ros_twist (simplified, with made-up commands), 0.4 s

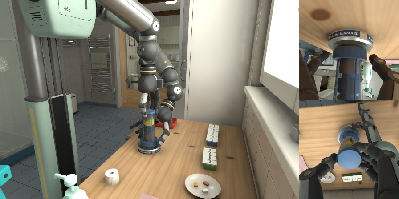R 518 -87 159, 0 0 -100, -1 100 0, 45, tips 0 -31 144, 23 20 146, 0 31 147, -23 22 146. L 520 -79 43, -26 -66 -71, 93 -37 1, 84, tips 0 52 145, 23 -100 131, 0 -50 147, -23 -103 129. Base. Camera 773 -702 385, -36 90 -25, 93 38 0

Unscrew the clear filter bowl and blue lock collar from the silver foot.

right_twist: {linear: {x: 0.000, y: 0.000, z: 0.000}, angular: {x: 0.00, y: 0.00, z: 0.00}}
right_gripper: {position: 0.030}
right_thumb: {thumb_x: 0.000, thumb_y: 0.000, thumb_z: 0.000}
right_index: {index_x: 0.000, index_y: 0.000, index_z: 0.000}
right_middle: {middle_x: 0.000, middle_y: 0.000, middle_z: 0.000}
right_ring: {ring_x: 0.000, ring_y: 0.000, ring_z: 0.000}
left_twist: {linear: {x: 0.001, y: 0.002, z: -0.001}, angular: {x: 0.00, y: 0.00, z: -0.10}}
left_gripper: {position: 0.079}
left_thumb: {thumb_x: 0.000, thumb_y: -0.009, thumb_z: 0.000}
left_index: {index_x: 0.000, index_y: 0.002, index_z: 0.002}
left_middle: {middle_x: 0.000, middle_y: 0.011, middle_z: 0.000}
left_ring: {ring_x: 0.000, ring_y: 0.000, ring_z: 0.000}
cmd_vel: {linear: {x: 0.000, y: 0.000}, angular: {z: 0.000}}
